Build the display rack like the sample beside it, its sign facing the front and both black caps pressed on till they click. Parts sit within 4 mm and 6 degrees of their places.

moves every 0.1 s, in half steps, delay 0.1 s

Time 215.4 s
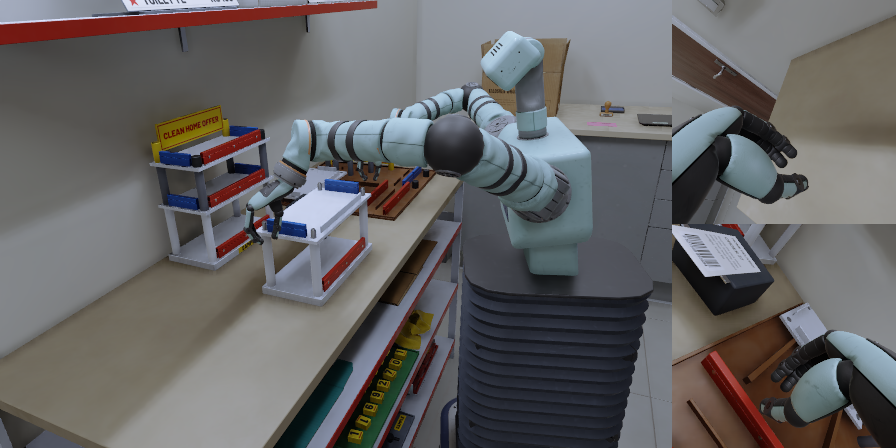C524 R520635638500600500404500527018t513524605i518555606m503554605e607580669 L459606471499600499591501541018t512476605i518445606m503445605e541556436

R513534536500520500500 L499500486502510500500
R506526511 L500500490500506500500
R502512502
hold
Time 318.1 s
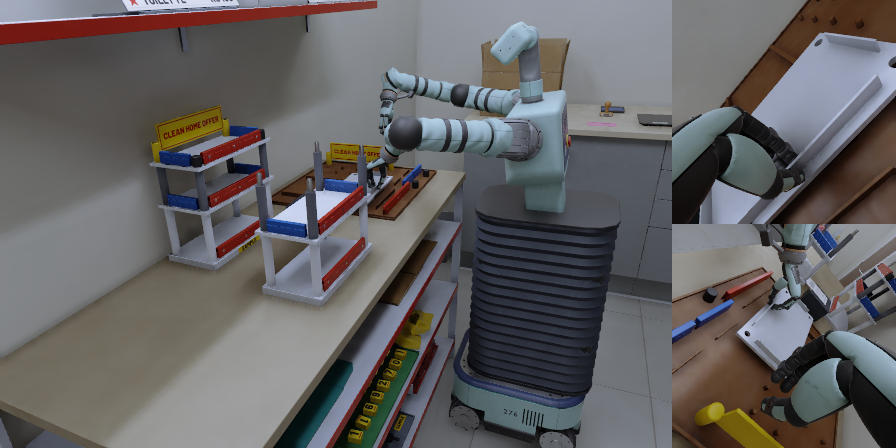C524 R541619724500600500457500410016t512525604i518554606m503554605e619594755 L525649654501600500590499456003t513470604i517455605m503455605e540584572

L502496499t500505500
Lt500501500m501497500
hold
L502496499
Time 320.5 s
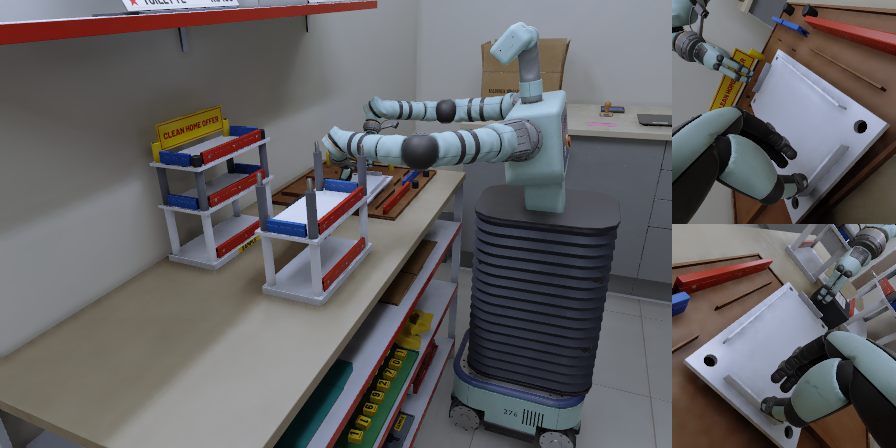C524 R524640692500600500461500408016t512525604i518554606m503554605e600605734 L497640628478597510462500408016t513475604i517447605m504446605e547590552

hold
hold
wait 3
R504496503 L504494503
hold
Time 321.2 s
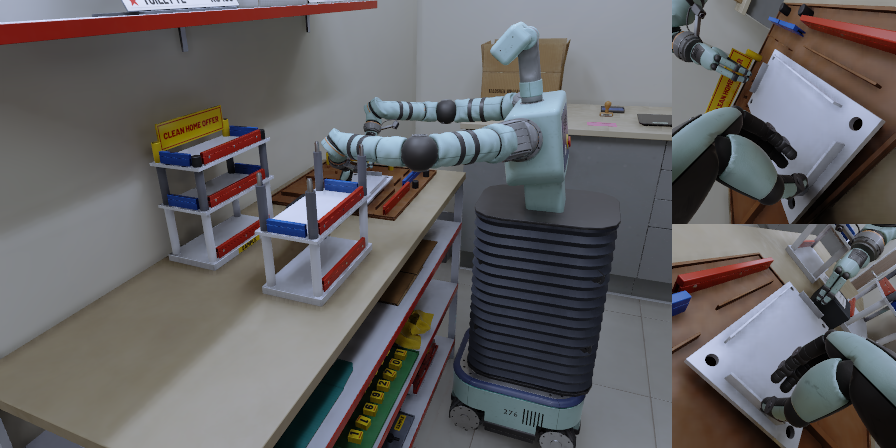C524 R524641692500600500461500408016t512525604i518554606m503554605e600605735 L497641628478597509461500408016t513475604i517447605m504446605e547591553

L504496500
hold
hold
R504510500 L503508501500502500500
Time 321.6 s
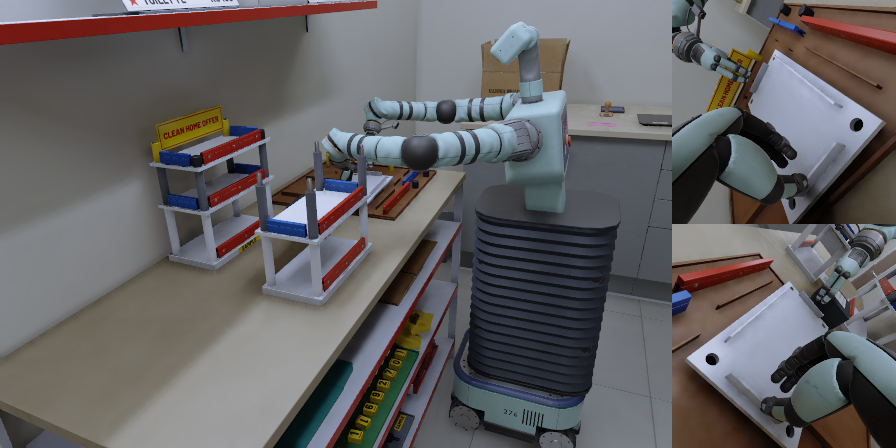C524 R524641692500600500461500408016t512525604i518554606m503554605e600605735 L497640628478597509461500408016t513475604i517447605m504446605e547591553

R504522500 L503520501e495506509
R503526501 L503526501
R503524501 L503522501
R503520501 L503520501
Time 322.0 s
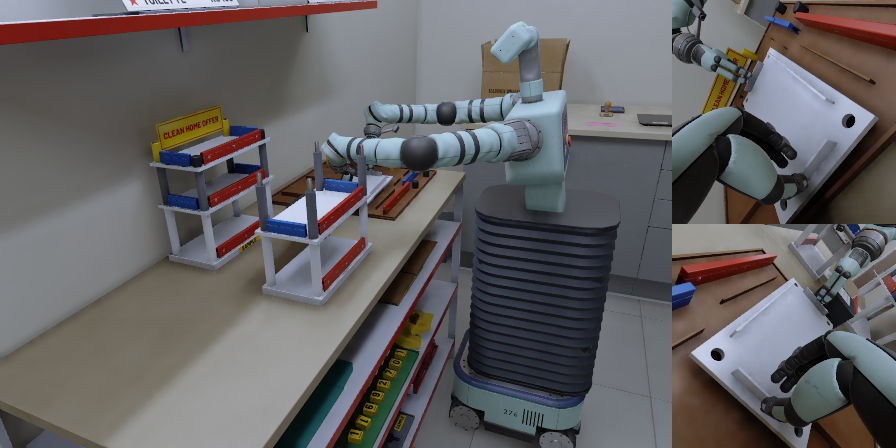C524 R524645692500600500461500408016t512525604i518554606m503554605e601607734 L497645628478597510460500408016t513475604i517447605m504446605e547592553

R503514501 L503514501
R504506500 L503506501
hold
hold
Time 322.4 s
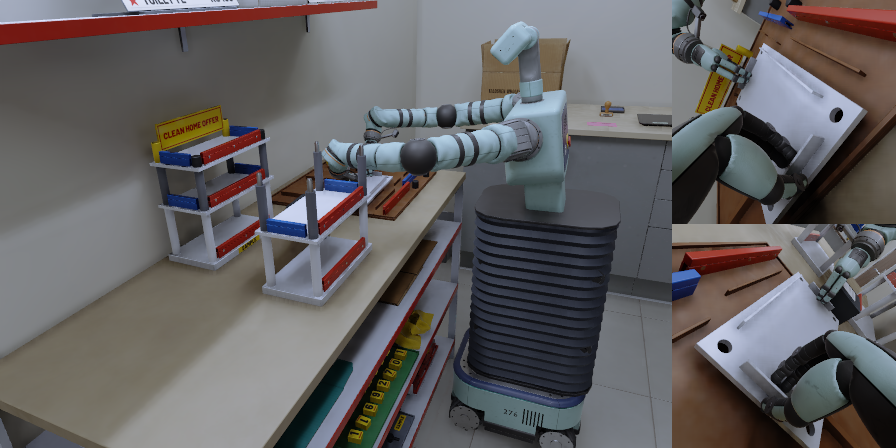C524 R524649692500600500461500408016t512525604i517554606m503554605e601610734 L497648628478597510460500408016t513475604i517447605m504446605e546594553

hold
Rt500505500i500494500m500495500 Lt500497500i500504500m500505500
hold
Ri500494500m500495500 Lt500497500m500505500
Rt500504500i500493499m500495500 Lt500497500i500504500m500505500
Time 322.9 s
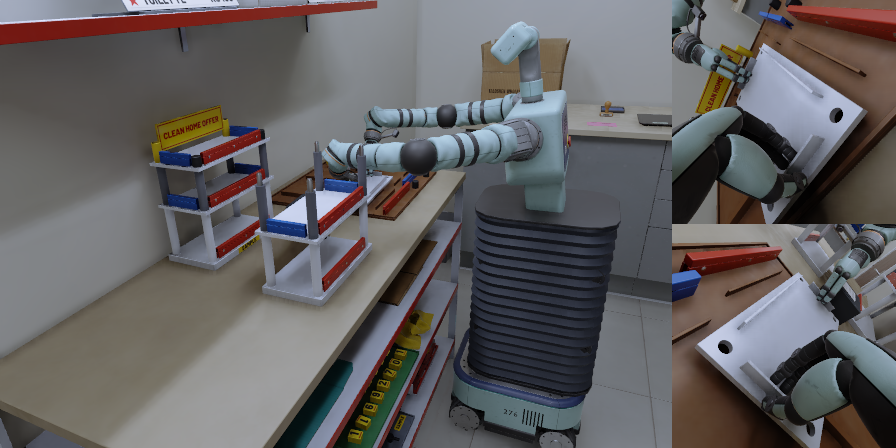C524 R524649692500600500461500408010t512528604i518550606m503550605e601610734 L497648628478597510460500408012t513474604i517449605m504449605e546594553

Rt500504500i500499500m500495500 Lt500497500i500504500m500505500
Rt500504500m500495500 Li500499500m500505500
Ri500502500m500495500 Lt500497501m500505500
Rt502512495i499490496m500496497 Lt500497501
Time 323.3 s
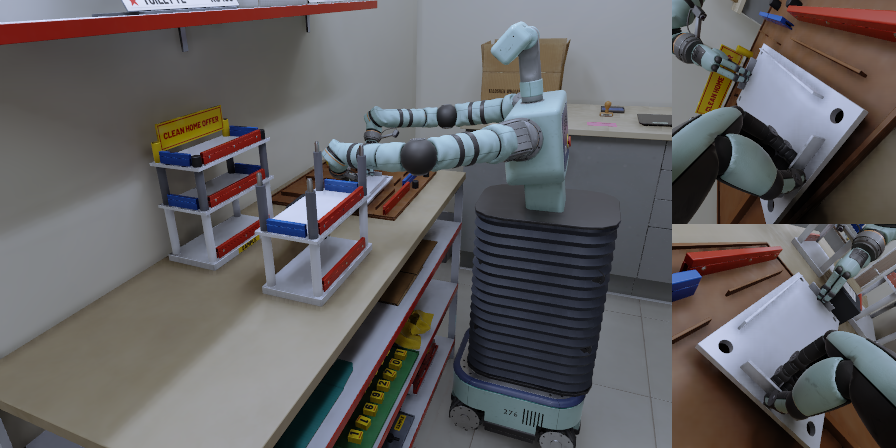C524 R524649692500600500461500408002t512532605i518547606m503545606e601610734 L497648628478597510460500408005t513471604i517452605m504455605e546594553

Rt503525487i499481491m501492494 Lt500496500m500500499
Rt505534479i498476487m501489492 Lm500502499
Rt505532480i499479488 Lt501486494i500508497m500506497
Ri499479488m501489494 Lt503474487i499517493m501511495
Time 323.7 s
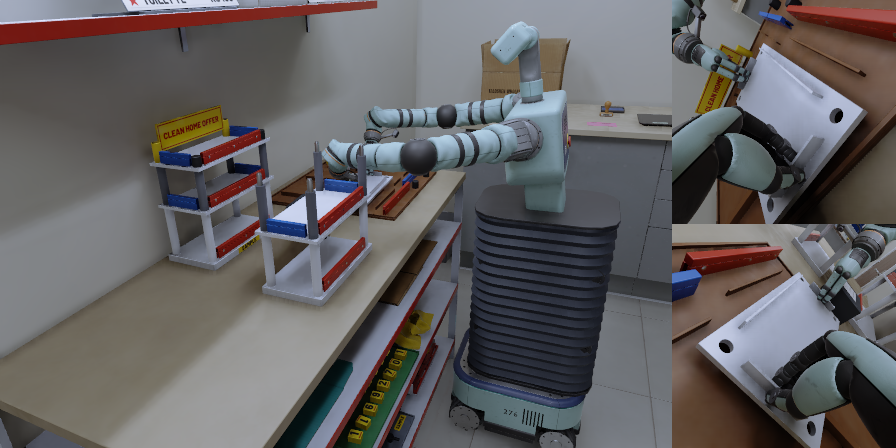C524 R524649692500600500461500408000t513534604i517544604m504544604e601610734 L497648628478597510460500408003t513469605i517450605m504456606e546594553

Rt505531481 Lt505466479i499522489m501514492
Lt504468480i500516491m501515491
R504484500 L505484502
R504464500 L505464502i500515492
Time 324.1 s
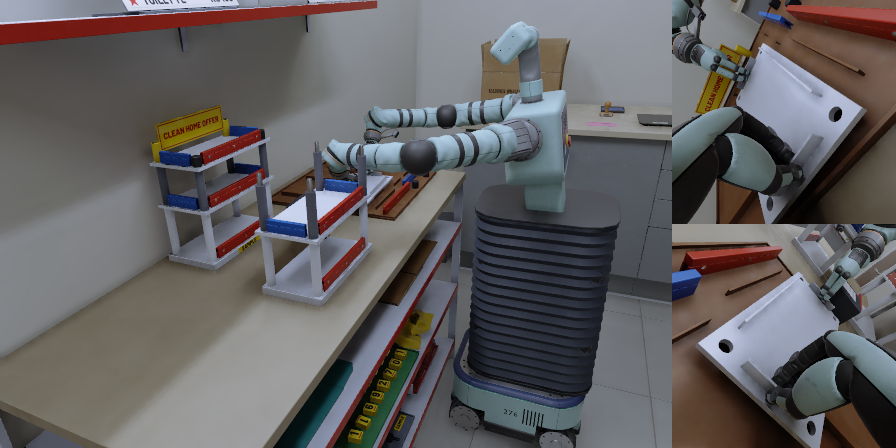C524 R524649692500600500461500408000t513534604i517543604m504544605e601610734 L497649628478597510460500408000t513466604i517456603m504456606e546594553

R510442506 L509442509
R520428519e507460519 L517426521
R526420527e512456525 L524418531500500500500
R529420533e514458524 L528418535
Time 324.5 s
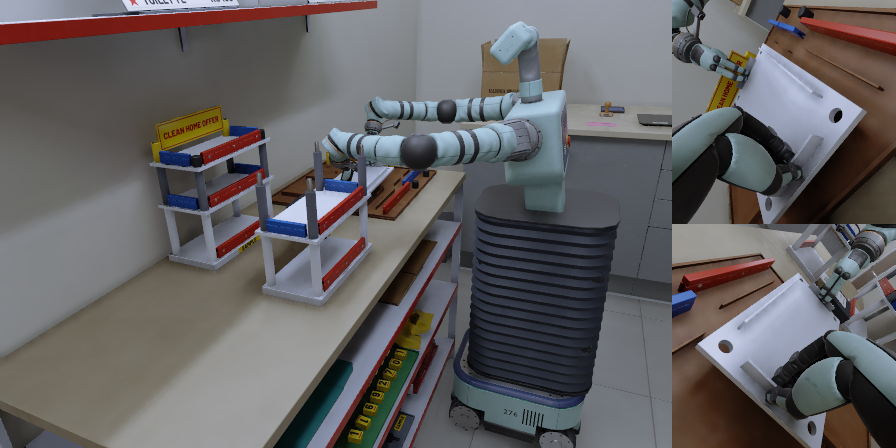C524 R525638694500600500460500408000t513534604i517544604m504544605e602604737 L498638630478597510460500408000t513466604i517456603m503456605e547590553

R529420533499502498500 L526420536500502500500
R529420533 L526420536
R531420532 L525420534
R531420532 L527420534500500500500
